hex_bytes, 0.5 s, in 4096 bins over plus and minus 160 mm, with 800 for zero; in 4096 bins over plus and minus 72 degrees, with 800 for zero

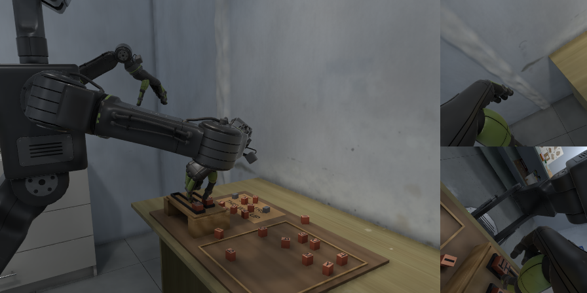R -68 346 947, -19 95 25, -84 -2 -55, 17, tips 15 24 125, 15 70 126, 6 44 73, -10 40 65, -21 39 58. L -283 108 1430, -1 100 0, -81 -1 -59, 96, tips 15 12 123, 21 -106 124, 4 -106 125, -13 -107 122, -28 -104 102. Base. Camera 462, 0 20 98, 100 1 0

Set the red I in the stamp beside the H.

B146ED8617898BD67BD328008008008008008008027FD80D8008008007FC80180D800800800800800800000800800800800800800800800800800800800800800800800800800
